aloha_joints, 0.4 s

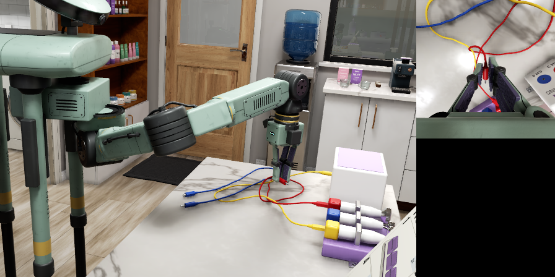R joints 54 110 -77 94 -68 101 -78, 723 -33 946, -1 0 -100, 85 53 -1, 11. Torso joints 565. Base. Camera 563 -1157 1375, -3 96 -29, 100 5 5
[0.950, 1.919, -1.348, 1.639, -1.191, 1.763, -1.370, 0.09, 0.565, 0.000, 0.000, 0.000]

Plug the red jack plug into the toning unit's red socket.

[0.650, 1.887, -1.393, 1.394, -1.277, 1.790, -1.809, 0.00, 0.565, 0.000, 0.000, 0.000]
